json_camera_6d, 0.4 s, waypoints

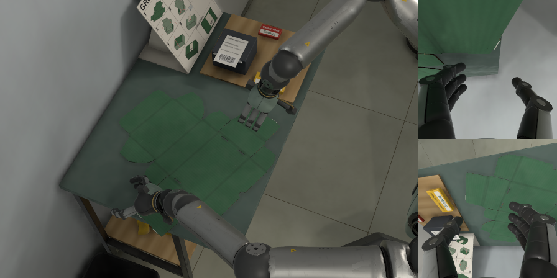R 138 -84 1675, -13 33 93, -47 81 -35, 86, tips 0 -57 146, 23 47 147, 0 47 147, -23 47 147. L -234 171 1680, -66 1 75, -56 65 -51, 86, tips 0 56 146, 23 -47 147, 0 -47 147, -23 -47 147. Base. Camera 2371, -5 -51 -86
{"right": {"position": [0.138, -0.084, 1.675], "rotation": [0.873, 0.484, -0.050, -0.469, 0.810, -0.352], "gripper": 0.086, "thumb": [0.000, -0.057, 0.146], "index": [0.023, 0.047, 0.147], "middle": [0.000, 0.047, 0.147], "ring": [-0.023, 0.047, 0.147]}, "left": {"position": [-0.234, 0.171, 1.680], "rotation": [0.495, 0.758, 0.426, -0.561, 0.653, -0.509], "gripper": 0.086, "thumb": [0.000, 0.056, 0.146], "index": [0.023, -0.047, 0.147], "middle": [0.000, -0.047, 0.147], "ring": [-0.023, -0.047, 0.147]}, "base": [0.000, 0.000, 0.000]}

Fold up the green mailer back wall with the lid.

{"right": {"position": [0.113, -0.131, 1.745], "rotation": [0.828, 0.557, 0.072, -0.512, 0.802, -0.307], "gripper": 0.065, "thumb": [0.000, -0.042, 0.145], "index": [0.023, 0.040, 0.147], "middle": [0.000, 0.040, 0.147], "ring": [-0.023, 0.040, 0.147]}, "left": {"position": [-0.234, 0.171, 1.680], "rotation": [0.495, 0.757, 0.426, -0.562, 0.653, -0.508], "gripper": 0.062, "thumb": [0.000, 0.042, 0.145], "index": [0.023, -0.036, 0.147], "middle": [0.000, -0.036, 0.147], "ring": [-0.023, -0.036, 0.147]}, "base": [0.000, 0.000, 0.000]}
